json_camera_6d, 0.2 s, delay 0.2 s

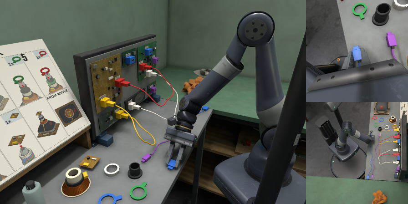R 73 222 772, -32 93 -17, -88 -22 43, 25. Camera 552, 0 -90 -44
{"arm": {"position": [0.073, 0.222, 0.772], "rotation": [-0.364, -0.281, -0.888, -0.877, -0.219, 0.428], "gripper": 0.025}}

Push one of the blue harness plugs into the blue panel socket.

{"arm": {"position": [0.069, 0.192, 0.760], "rotation": [-0.428, -0.297, -0.854, -0.826, -0.254, 0.502], "gripper": 0.000}}
